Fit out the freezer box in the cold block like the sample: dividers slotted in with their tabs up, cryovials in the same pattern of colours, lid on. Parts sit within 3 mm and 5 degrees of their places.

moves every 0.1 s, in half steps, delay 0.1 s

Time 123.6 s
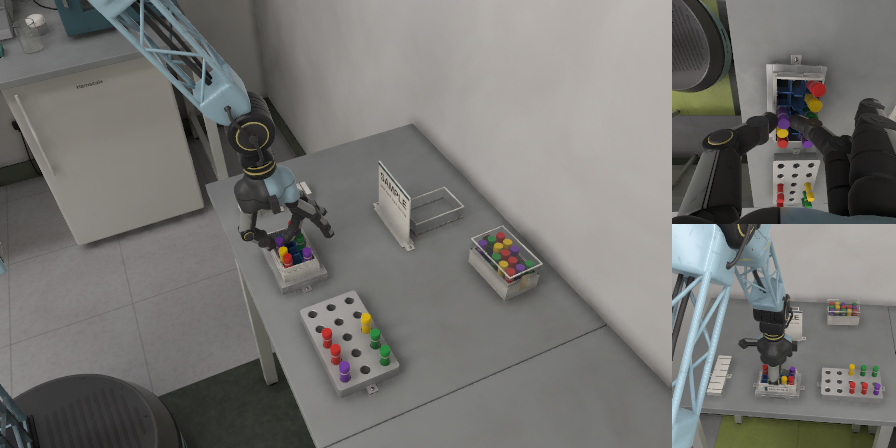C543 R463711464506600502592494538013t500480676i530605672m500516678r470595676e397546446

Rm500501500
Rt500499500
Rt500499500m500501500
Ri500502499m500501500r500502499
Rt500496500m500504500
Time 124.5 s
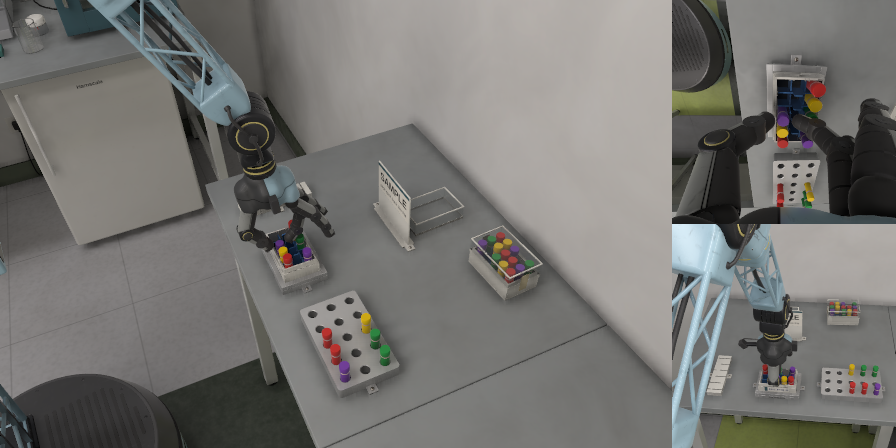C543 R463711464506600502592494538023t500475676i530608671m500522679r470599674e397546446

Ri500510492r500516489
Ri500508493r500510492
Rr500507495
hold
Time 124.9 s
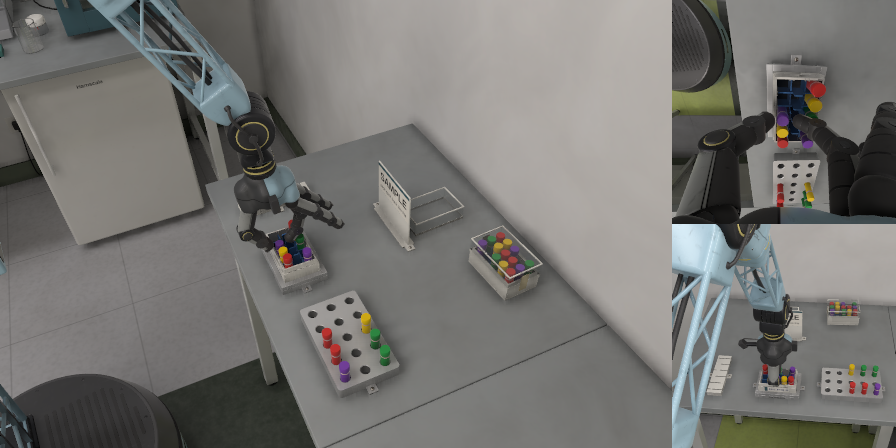C543 R463711464506600502592494538024t500475676i530621660m500522679r470620661e397546446

Ri500502498r500502498
hold
R500498500r500502498
R500482500r500503497
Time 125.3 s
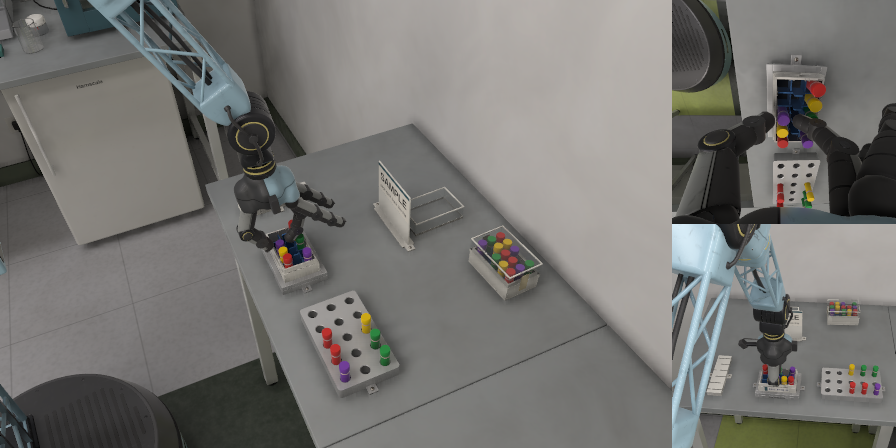C543 R463711464506600502592494538024t500475676i530624657m500522679r470622660e397546446

R502464498
R514462482500492500500r500504496
R530474464500484500500
R548490439500476502500
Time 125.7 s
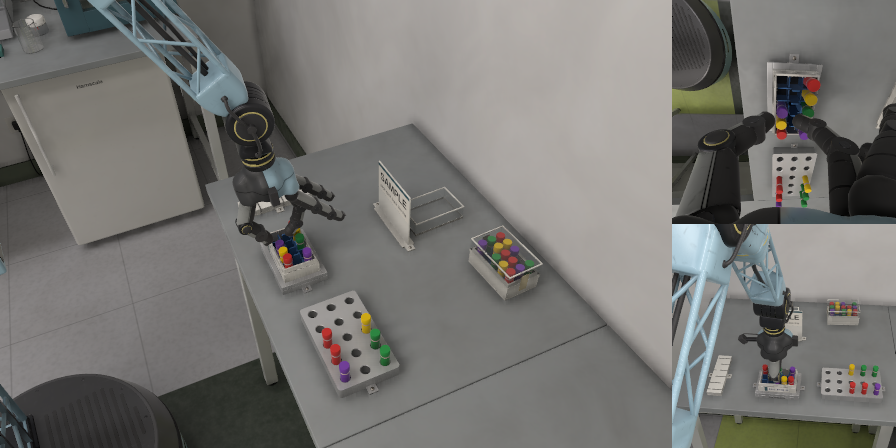C543 R464705463506600502592494540024t500475676i530624657m500522679r470621660e394544444

R559498426500472502500
R564500419500468500500
R566500419500468498500e529530426
R564500419500468500500
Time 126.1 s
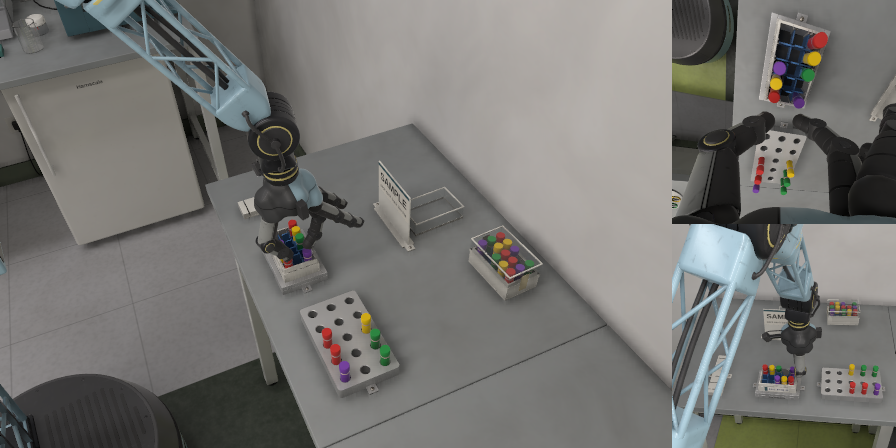C543 R475704449504600503582494557024t500475676i530624657m500522679r470621660e398548432

R564500419500468500500
R564500421500468498500
R564500421500468498500
R564500419500468500500
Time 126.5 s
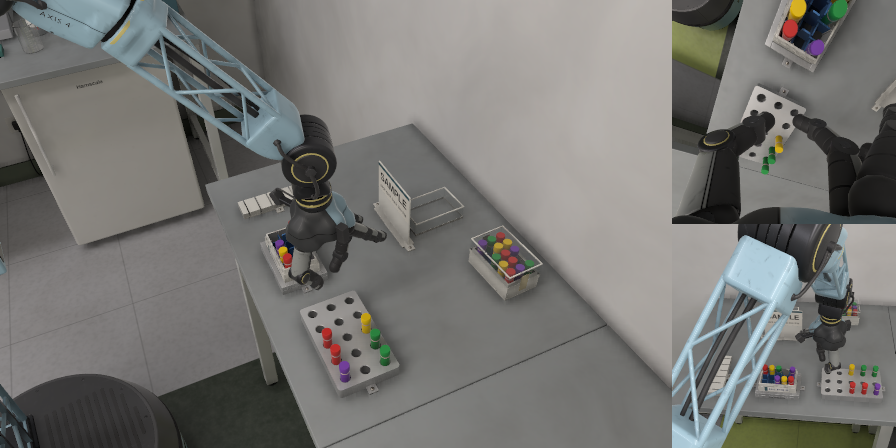C543 R489704432503600504566494575024t500475676i530624657m500522679r470621660e404555417

R564502421500468500500
R563506425500470498500
R556512432498472498500
R538522451498482498500
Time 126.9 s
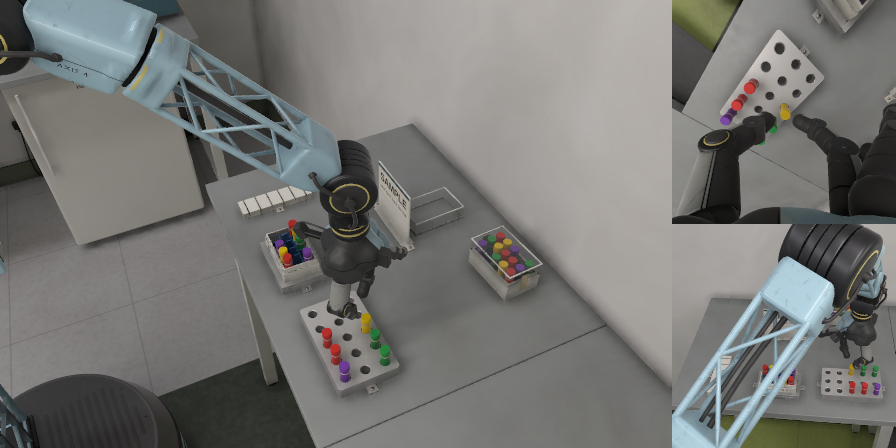C543 R502704416502600505547494588024t500475676i530624657m500522679r470621660e409565405

R521530475500490498500
R507522493
hold
R500500500
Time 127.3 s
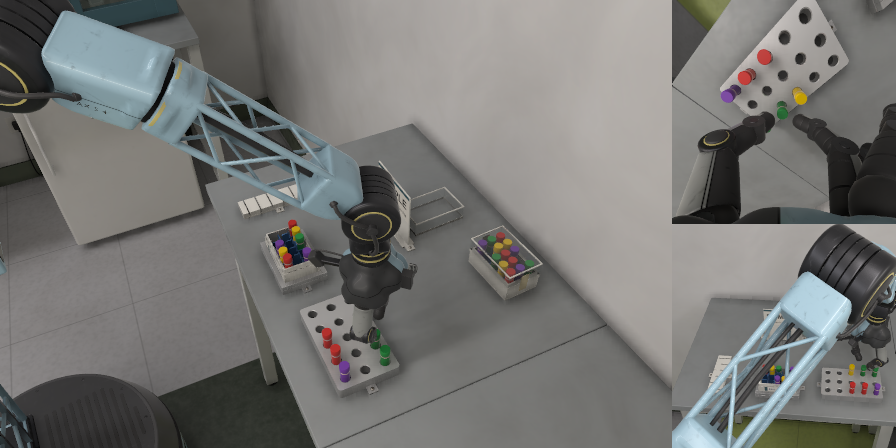C543 R508709409502600505538494592024t500475676i530624657m500522679r470621660e413573400

hold
R500502500
R500512500
R498522500
